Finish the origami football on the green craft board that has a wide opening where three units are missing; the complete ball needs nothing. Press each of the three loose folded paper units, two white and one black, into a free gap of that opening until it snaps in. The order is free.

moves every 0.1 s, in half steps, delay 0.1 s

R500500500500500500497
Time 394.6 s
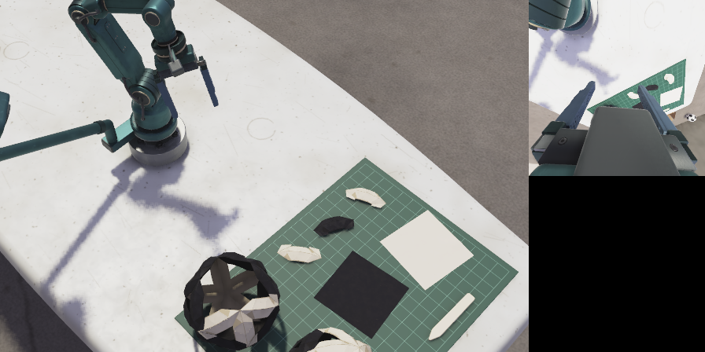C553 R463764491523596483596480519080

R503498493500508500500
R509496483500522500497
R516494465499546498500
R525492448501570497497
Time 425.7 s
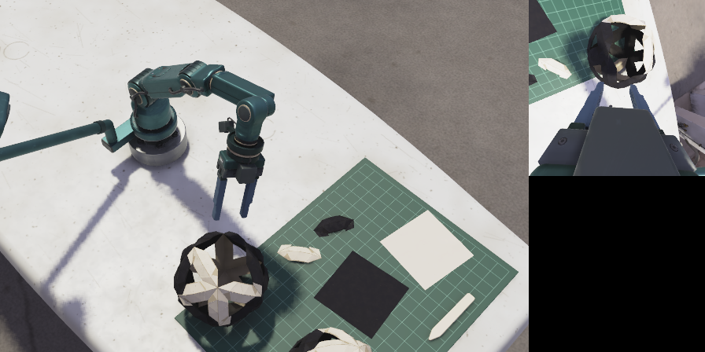C553 R483776429475590463410465474048

R516546495475512532500
R503538489485508518500
R499524491
R500510496
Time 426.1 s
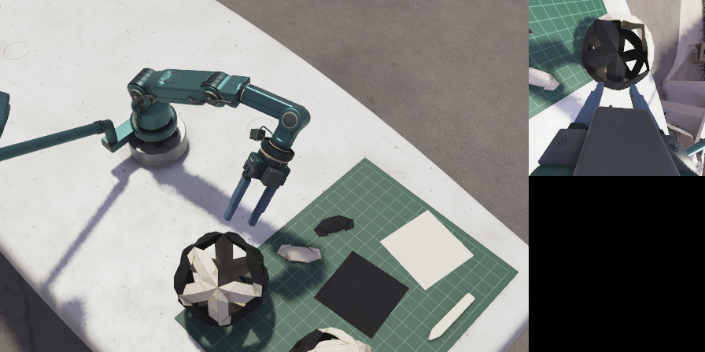C553 R487783430453575453419443490048

hold
hold
R497508490
R492516484
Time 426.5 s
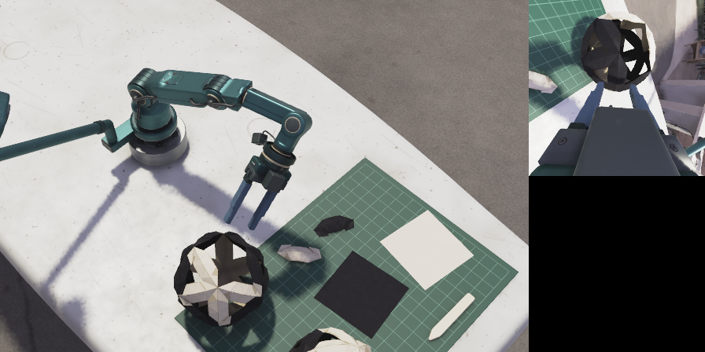C553 R487784430453574452419442490048

R489522478
R488524479
R490520483
R492516486
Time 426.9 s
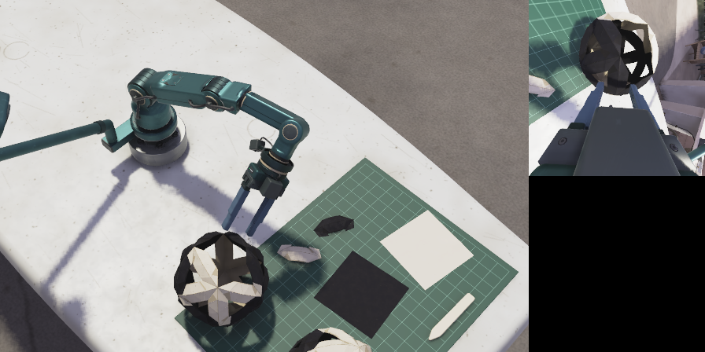C553 R485787426453574452419442490048

R495508491
R497504495
hold
R499500498498500501497
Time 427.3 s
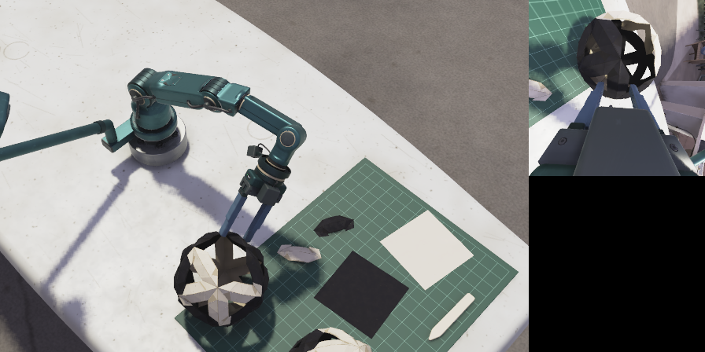C553 R484789425453574452419442490048

hold
R500500500500500500497
hold
R500500500500500500497
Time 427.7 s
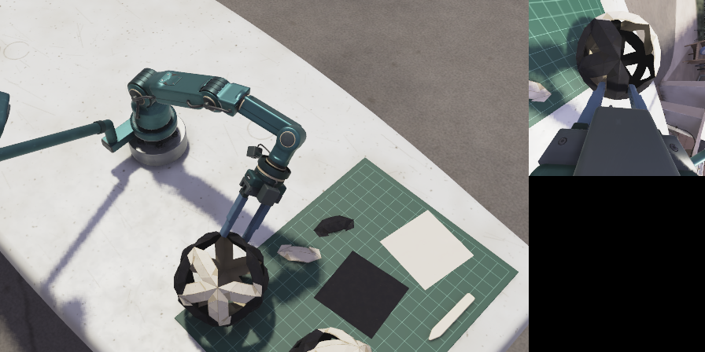C553 R484789425453574452419442491042

hold
R500500500500500500497
hold
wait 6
R500500500500496500500
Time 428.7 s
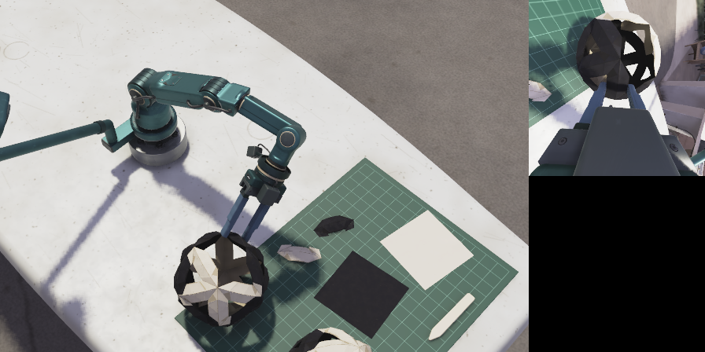C553 R484789425453574452419442490039

R497500499500492500500
R495500496500486500500
R492500495500480500500
R491500494500472500500
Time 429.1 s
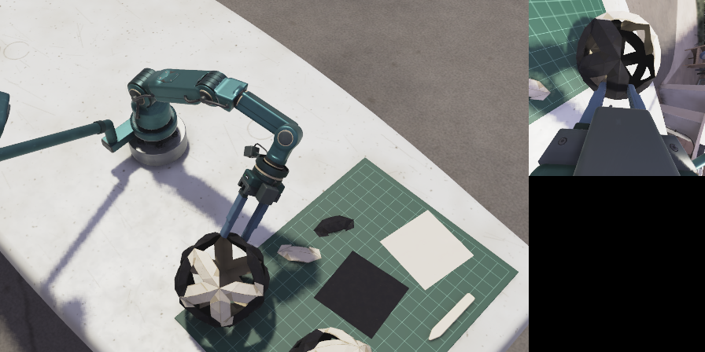C553 R484789424456574449420442485039

R489500493500466500500
R488500491500460500500
R486500488500458500500
R485500486500456500500
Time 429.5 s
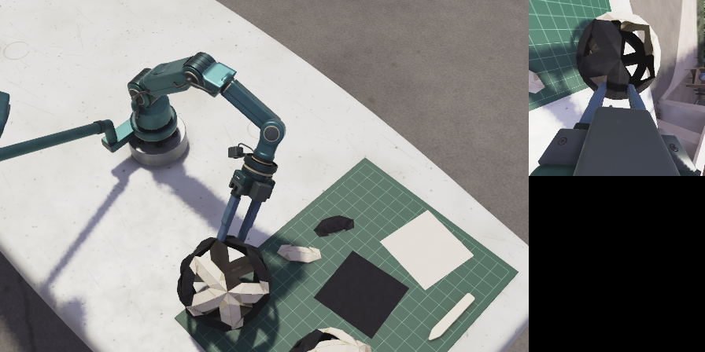C553 R482789423467574441424442469039

R482500483500454500500
R484500482500452500500
R484502482500454500500
R486502480500456500500
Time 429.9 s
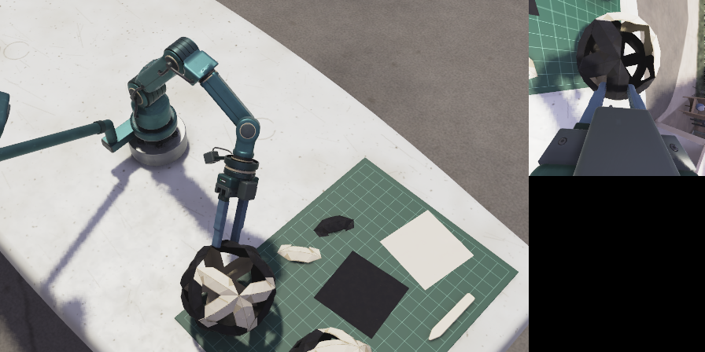C553 R479789420484574434435442451039

R488502479500460500500
R489500481500464500500
R491500485500470500500
R493500488500478500500
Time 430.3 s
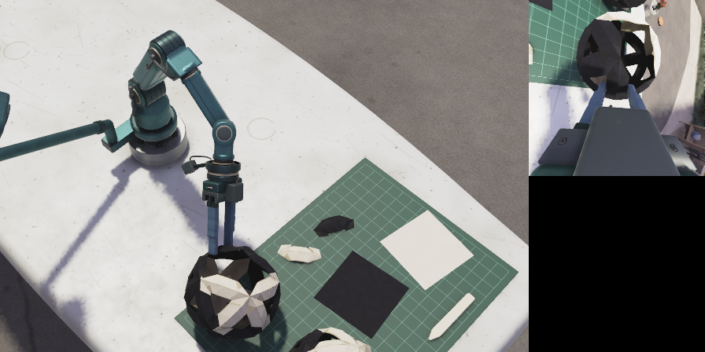C553 R478789417497574433445442439039

R495500491500484500500
hold
R500500496
hold
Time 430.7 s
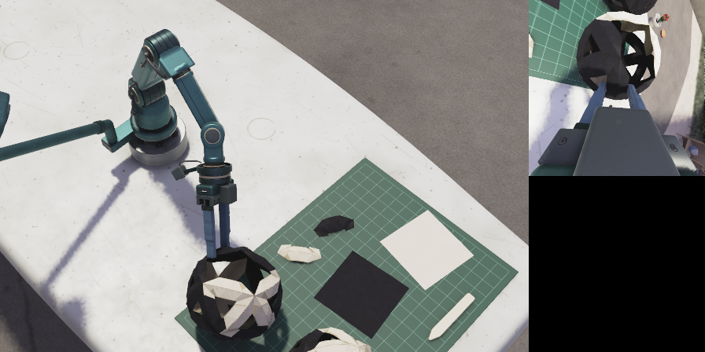C553 R477789416503574433451442435039

hold
hold
R500500500501500502504
hold
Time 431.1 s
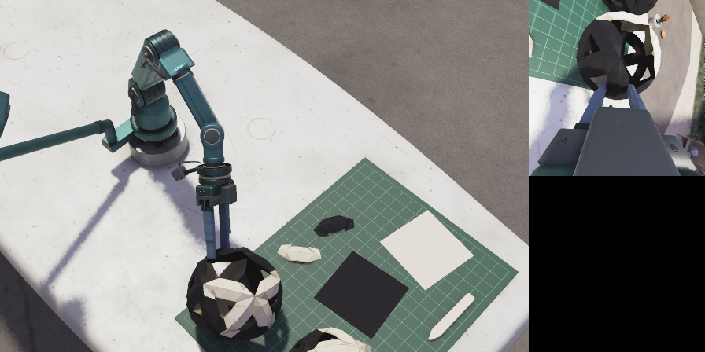C553 R477789415503574433451442435043

hold
R498500501500500500500
hold
hold
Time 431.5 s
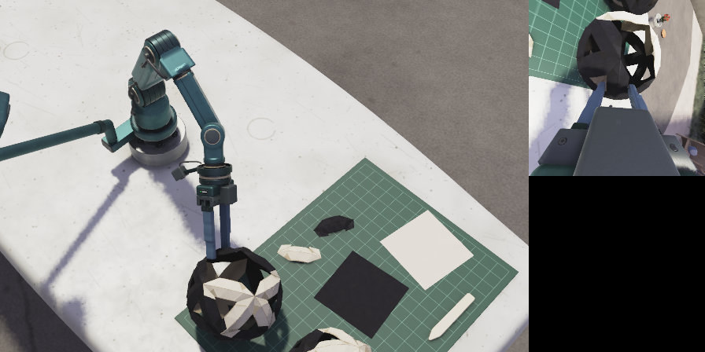C553 R477789415503574433452442434043

R500500500
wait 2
R498486515
R494470532503500501509
R489462551510498501500
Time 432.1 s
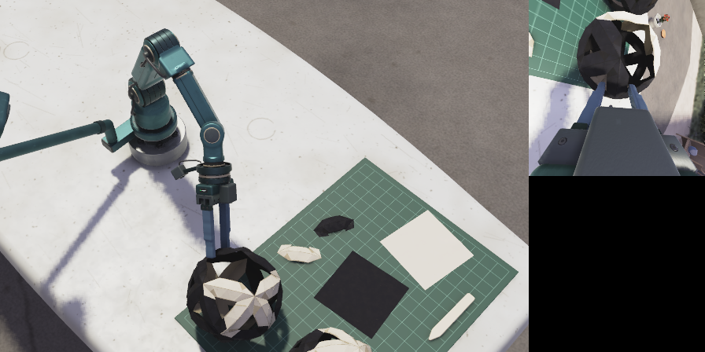C553 R476787417503574433451442434052

R487466564522494501500
R503492571535486500500
R527518572545476496500
R565542573552464490500
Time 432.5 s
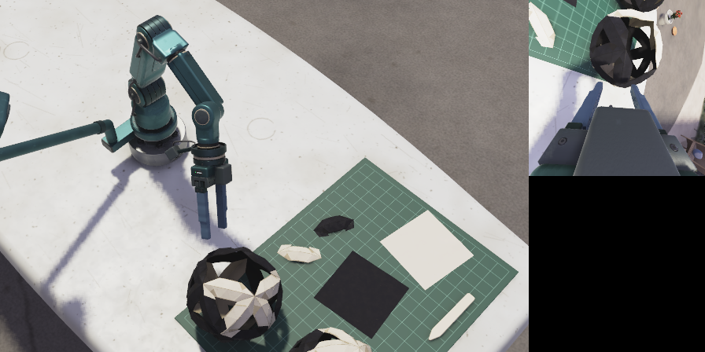C553 R475783426505581442454450426052

R595554571554452481500
R624558570552444473500
R640558565547438465500
R651556561540438457500
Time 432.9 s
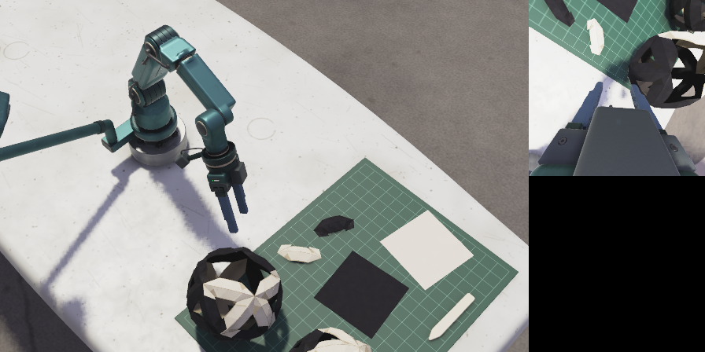C553 R493793438527593475476482405052

R654554554534438452500
R656552549526440447500
R652554543520442444500
R648560539513448441500
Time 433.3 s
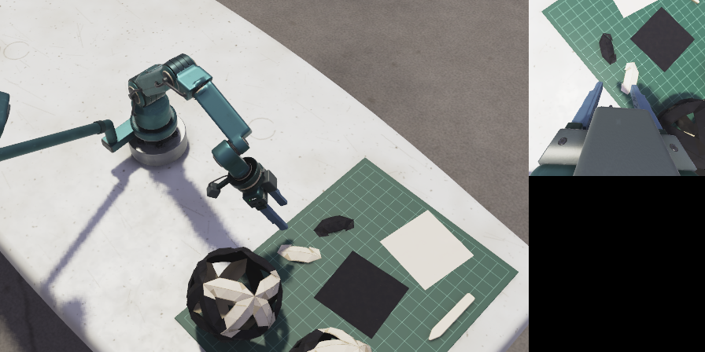C553 R517802447554584505507501400052

R636568535509456441500
R603566527505470455500
R567560518503482470500
R536540509
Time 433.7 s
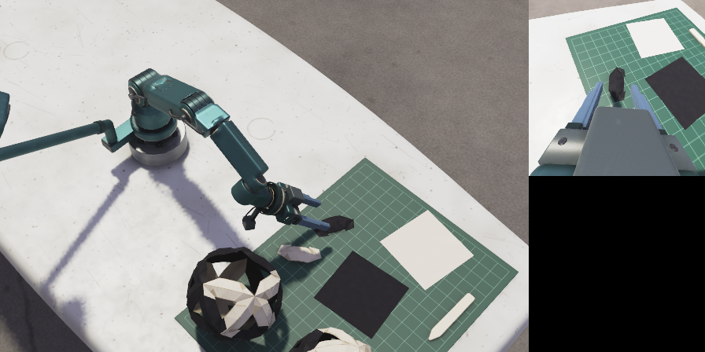C553 R535811452571568521527501404052

hold
hold
hold
R500502500
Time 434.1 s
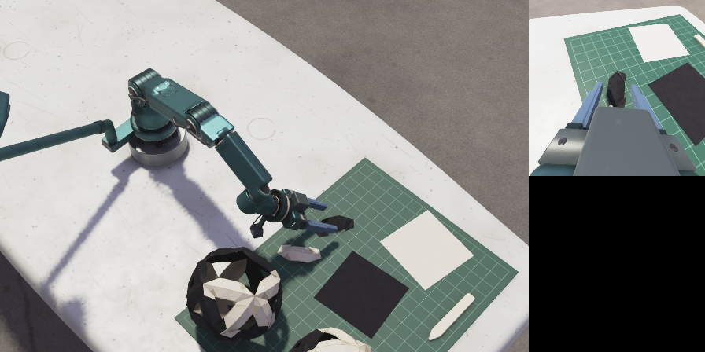C553 R538815453573564522529500404052

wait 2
R509512504503500501497
R520524506504500500496
R524534509505500501500
R520534506505500501497
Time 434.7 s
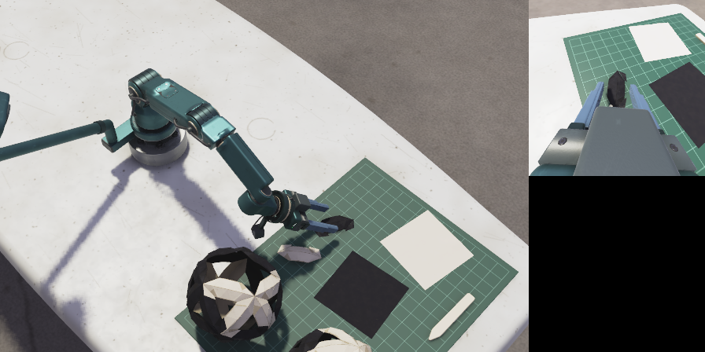C553 R539817453573564523529502404048

R514528503
R505520501
R503512501
hold
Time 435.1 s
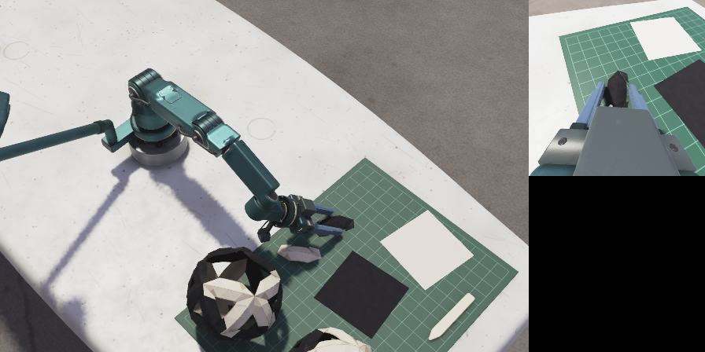C553 R541821454573564525529504404045

hold
R500502500500500500497
hold
R500500500500500500497
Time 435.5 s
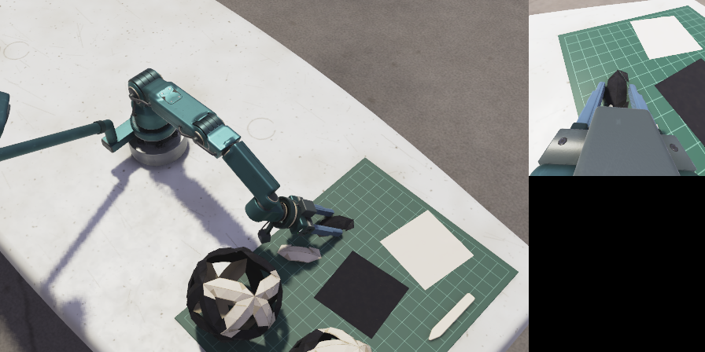C553 R542822454573564525529504404042

hold
R500500500500500500497
hold
hold
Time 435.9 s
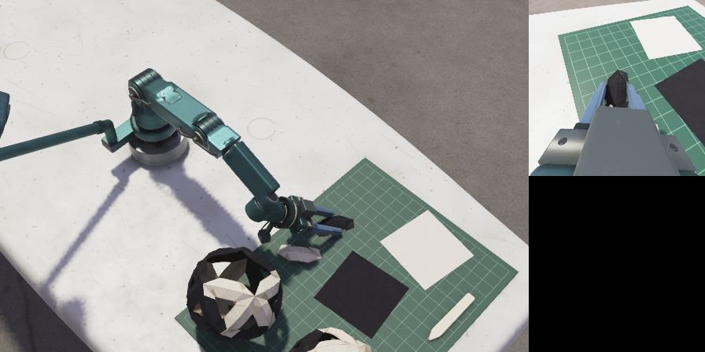C553 R542822454573564525529504404038

R500500500500500500496
R500500500500500500509
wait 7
R500498500
R500494500
R500484500
R500472500
R500462500
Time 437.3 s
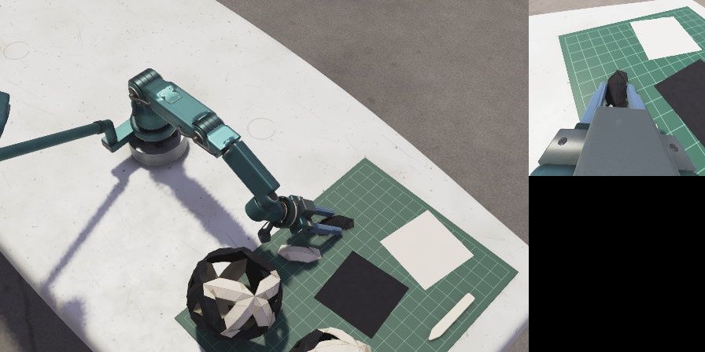C553 R542821454573564525529504404038

R498456501
R500466500
R500480500
hold
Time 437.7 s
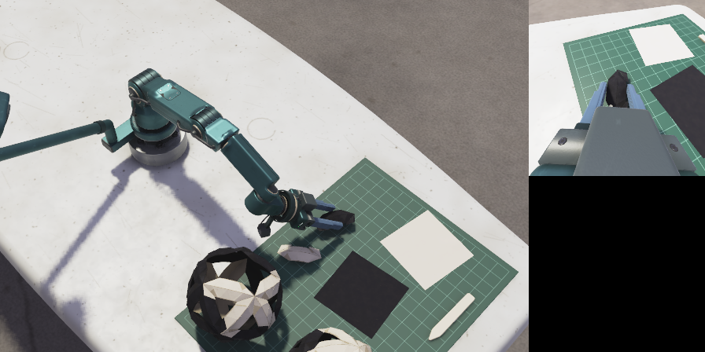C553 R541814454573564525529504404038

hold
hold
R498482497499502503500
R496460493501506506500
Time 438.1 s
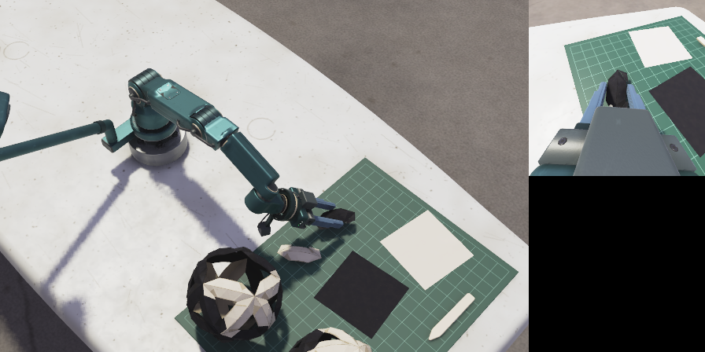C553 R541813454573564524529504404038

R488428484503516512500
R477404474505528520500
R463390462507542526500
R453388454509554530500
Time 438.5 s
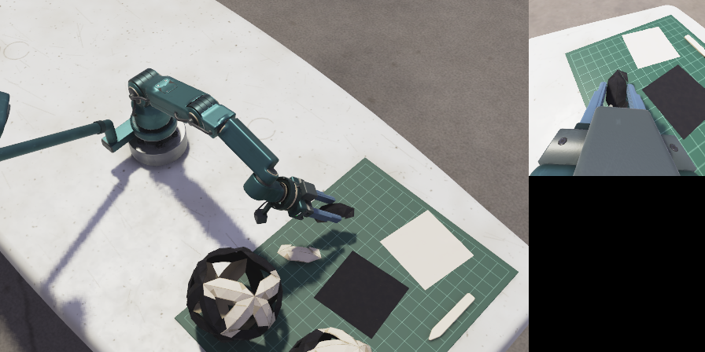C553 R539802451570569519519507402038

R443392448510564529500
R436398445509574527500
R428406443509580523500
R424416443508584521500
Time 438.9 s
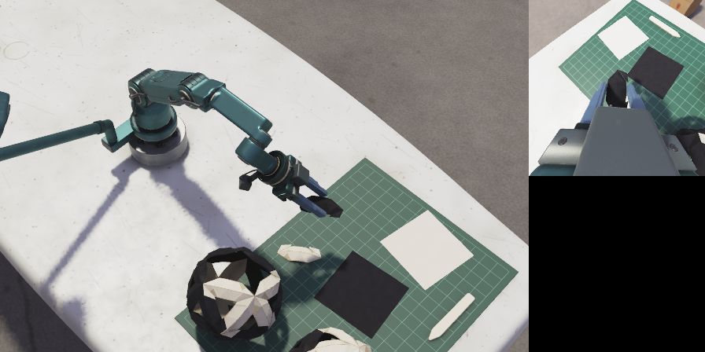C553 R530785443561580499483512402038

R422426444508586516500
R422434444506588513500
R422444444503590510500
R420454445501590506500
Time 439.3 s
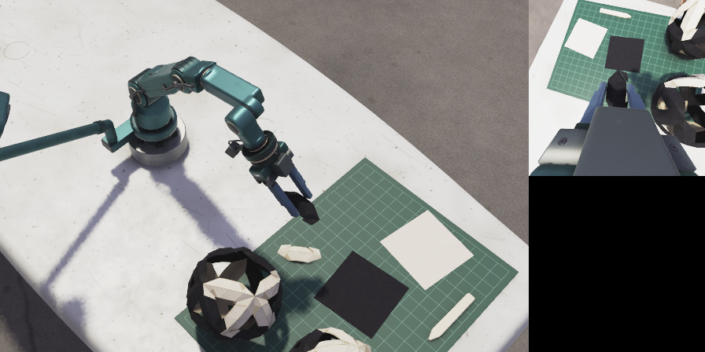C553 R516772432545585474434512426038

R421464447500590504500
R421472450498590501500
R421478450496590500500
R422484452493590500500
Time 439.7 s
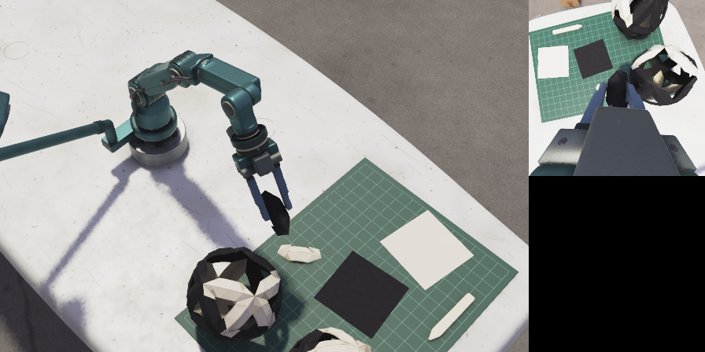C553 R503767424525586456406510466038

R424490452489588497500
R425494454485588498500
R428498455481586495500
R431502455476586496500
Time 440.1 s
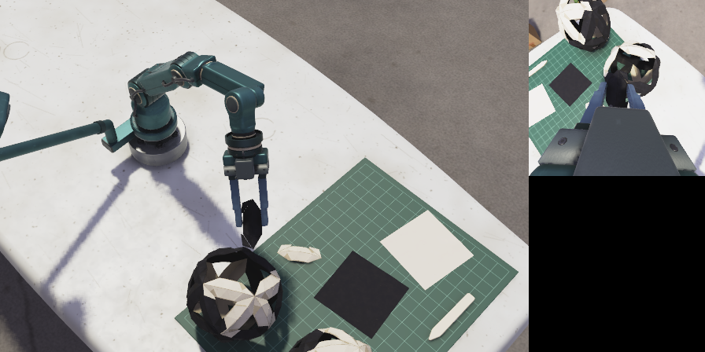C553 R491766416501582443401511513038

R434508456471584494500
R437514458466582495500
R445526459460576496500
R456538461457568495500
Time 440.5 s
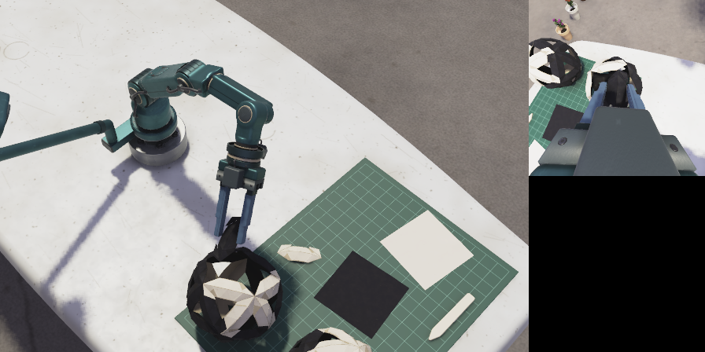C553 R481768409475572435418519553038

R470546469466550497500
R485546479477530497500
R494534490489514497500
hold
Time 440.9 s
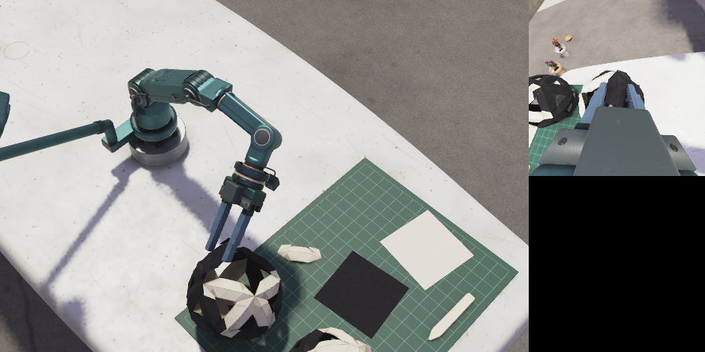C553 R477774405461562432431529566038

hold
hold
hold
R502506496499502498500
R504512495496502498500
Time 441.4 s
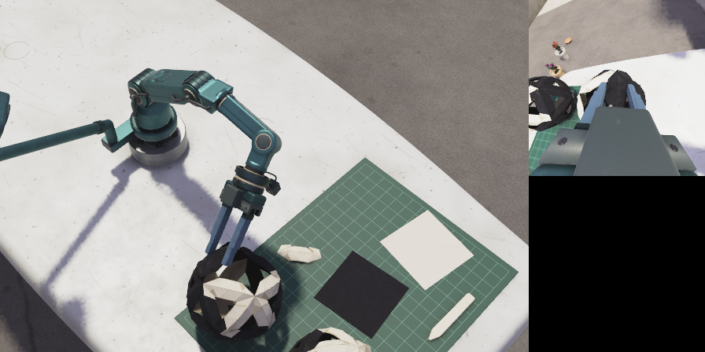C553 R477776405461562432432530567039

R504516495
R504516495
R504512495
R502508496
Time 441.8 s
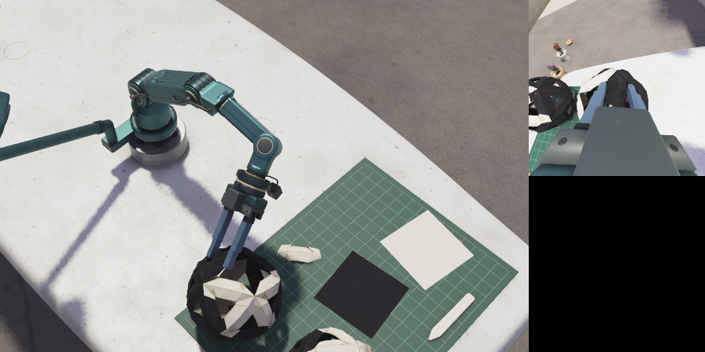C553 R478778404461561431433532567039

R502506499
hold
R500502500500500500509
hold
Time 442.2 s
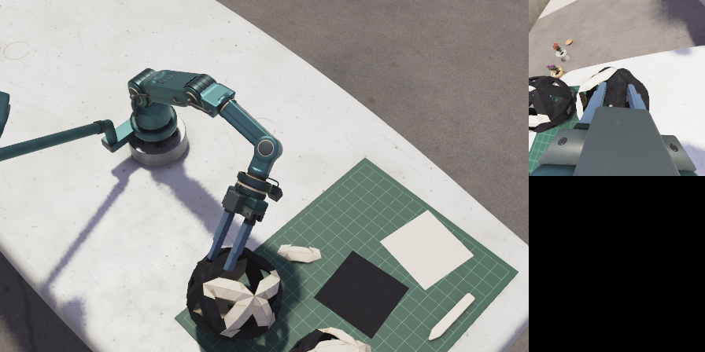C553 R478779404461561431433532567039

hold
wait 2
R500500500500500500510
R500500500500500500505
hold
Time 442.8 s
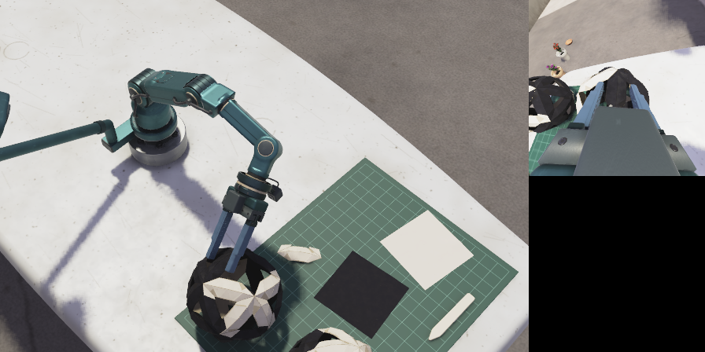C553 R478779404461561431433532567049

hold
R498494501
R498484504
R494478506499500498500
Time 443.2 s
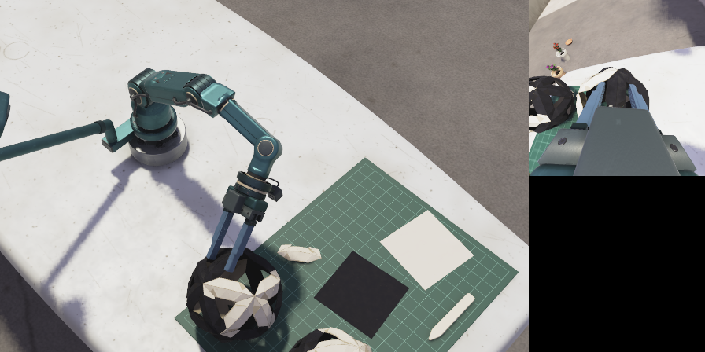C553 R478778404461561431433532567044

R494478506
R494484506498500497500
R495488503495500496500
R495492503495500496500
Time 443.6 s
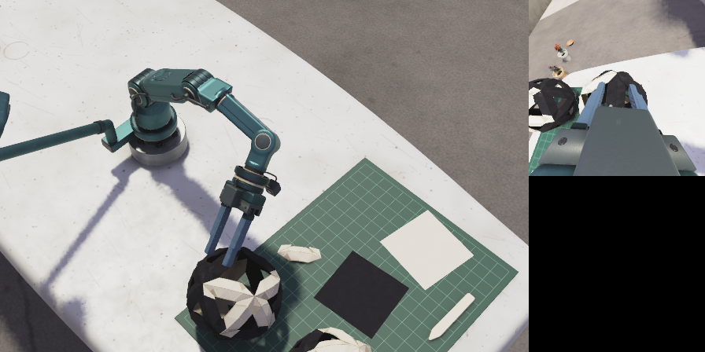C553 R477775405462561431433534566044

hold
hold
R500500500
hold
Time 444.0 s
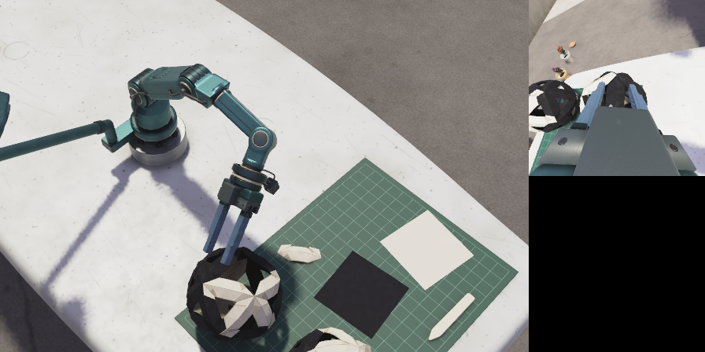C553 R477774405463560430434536566044

hold
R500502500500500500463
hold
R500500500
hold
R502500499
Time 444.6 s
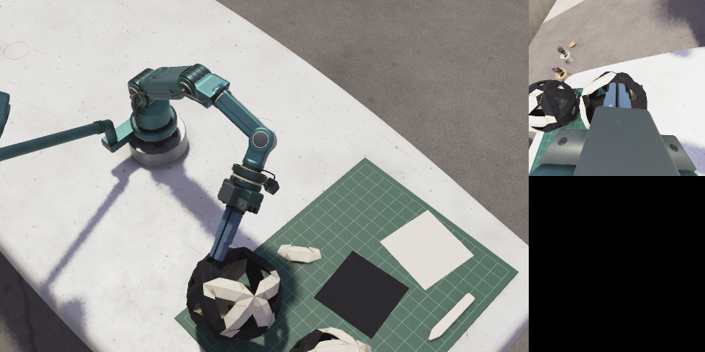C553 R477775405463560430434536566004

R502504499
R503508498
R503512498
R503512498
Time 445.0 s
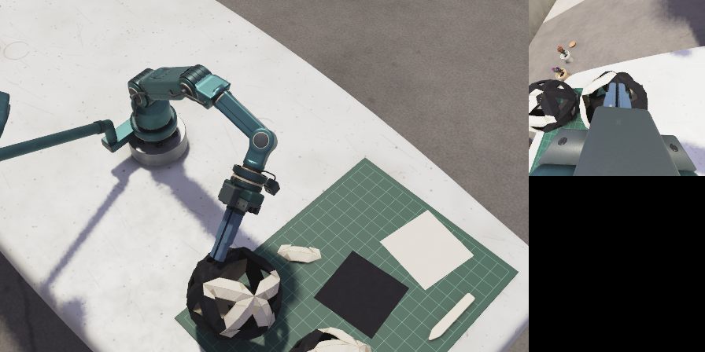C553 R477775405462560430434536566004

R502512499
R501508497
hold
hold
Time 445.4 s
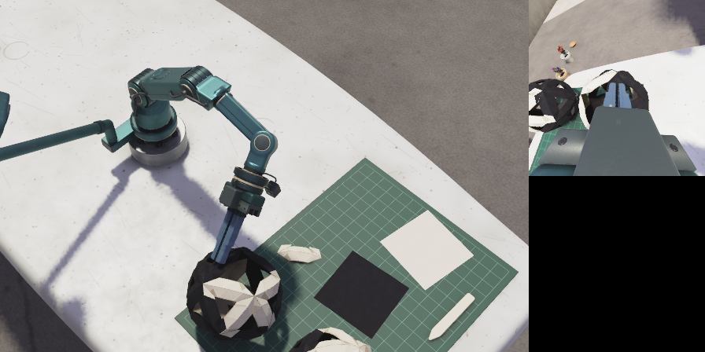C553 R477777405463560429434536566004

R500500500
R498494501
R498488504
R495486503
hold
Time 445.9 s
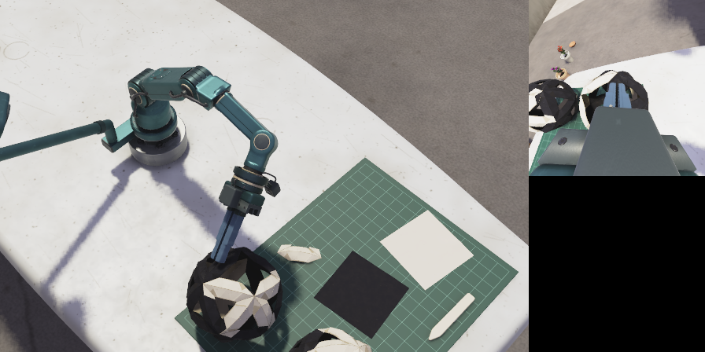C553 R477775405463560430434536566004

hold
hold
hold
R499488510505494501500
R500478519514486503500
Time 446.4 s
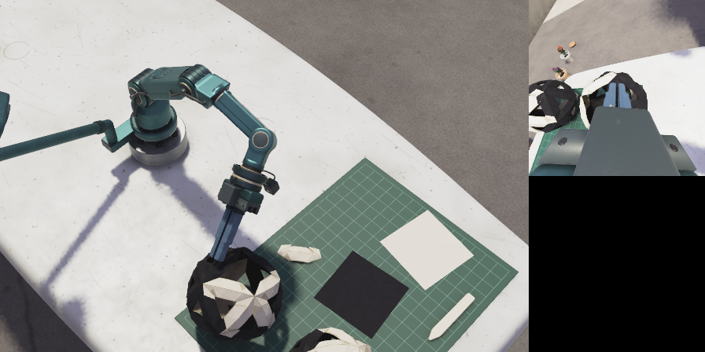C553 R477775405463560430434536566004

R504480533530470507500
R509490541544452511540
R516506546552436513540
R526516547551426511540
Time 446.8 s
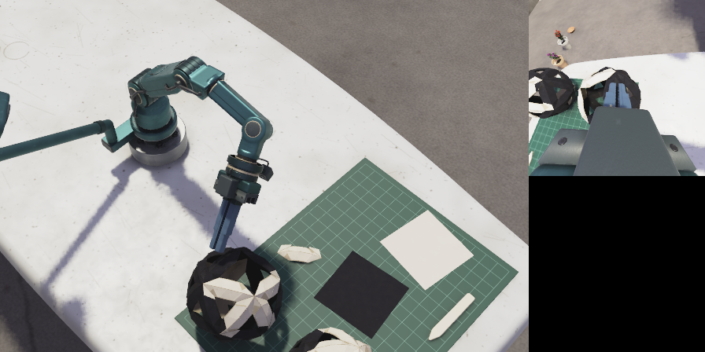C553 R477772409469568433424525560012

R533524548546418510510
R542528547541414506500
R547528546534412503500
R551528546528410500500
